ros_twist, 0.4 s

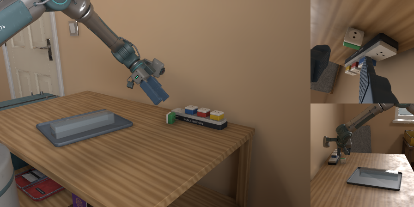R 701 -272 873, 4 -70 -71, 100 4 1, 51. Base. Camera -248 -686 1152, 87 41 -28, 43 -90 -2

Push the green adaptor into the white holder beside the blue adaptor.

twist: {linear: {x: -0.003, y: 0.004, z: -0.024}, angular: {x: -0.01, y: 0.01, z: -0.05}}
gripper: {position: 0.051}
cmd_vel: {linear: {x: 0.000, y: 0.000}, angular: {z: 0.000}}
